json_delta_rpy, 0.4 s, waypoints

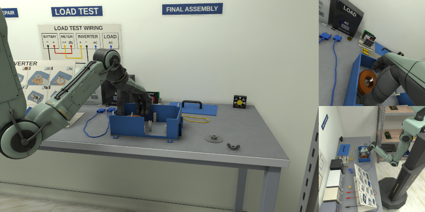R 437 280 63, 2 -1 -100, 75 66 1, 93, tips 20 0 149, 27 112 150, 5 112 150, -16 113 146. Base. Camera 320 -611 381, 24 92 -30, 97 -25 0

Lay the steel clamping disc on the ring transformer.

{"arm": {"position": {"x": 0.0, "y": -0.5, "z": 78.9}, "rotation": {"roll": -0.2, "pitch": 0.3, "yaw": 0.0}, "thumb": {"thumb_x": 0.0, "thumb_y": -0.4, "thumb_z": 0.0}, "index": {"index_x": -0.2, "index_y": 0.4, "index_z": 0.0}, "middle": {"middle_x": 0.0, "middle_y": 0.5, "middle_z": -0.4}, "ring": {"ring_x": 0.1, "ring_y": -0.3, "ring_z": -0.1}}}
